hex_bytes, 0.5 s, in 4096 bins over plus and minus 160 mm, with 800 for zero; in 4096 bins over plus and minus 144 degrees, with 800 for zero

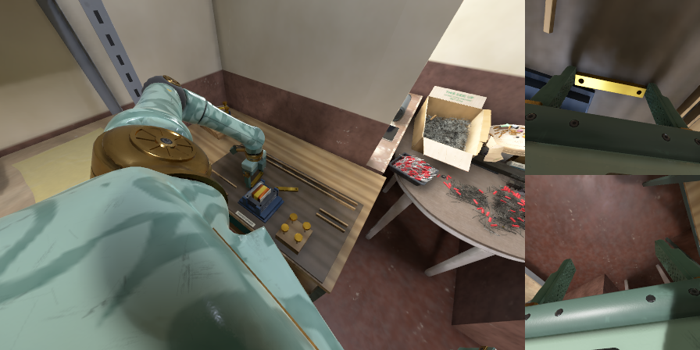R 375 461 -76, 1 100 0, -51 1 86, 110. L -32 590 522, 0 100 1, 50 -1 86, 95. Base. Head 60 48. Camera 1438, 0 74 67, 100 0 0

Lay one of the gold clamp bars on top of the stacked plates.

8008008008008008000007E97BC6A0803801807393800800800800800
